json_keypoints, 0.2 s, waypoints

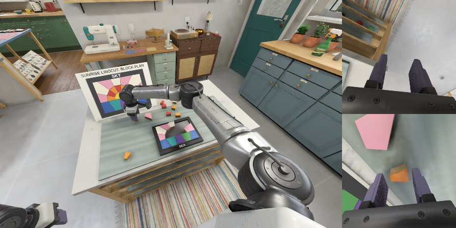R 634 -375 790, 0 1 -100, -54 84 1, 46. L 520 132 822, 0 1 -100, 35 94 1, 42. Base. Head -60 47. Camera 199 -69 1330, 34 -59 -74, -87 -50 0
{"right": {"points": [633.9, -375.3, 909.8, 651.6, -402.6, 789.6, 616.0, -346.5, 790.0]}, "left": {"points": [519.6, 131.2, 941.6, 530.9, 161.0, 821.8, 509.2, 102.8, 821.4]}, "base": [0.0, 0.0, 0.000], "head": [-1.049, 0.829]}

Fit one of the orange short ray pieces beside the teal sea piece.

{"right": {"points": [634.2, -375.0, 903.7, 651.8, -402.3, 783.5, 616.3, -346.2, 783.9]}, "left": {"points": [519.9, 130.9, 940.7, 531.1, 160.7, 820.9, 509.4, 102.5, 820.5]}, "base": [-0.2, -0.2, 0.000], "head": [-1.047, 0.829]}
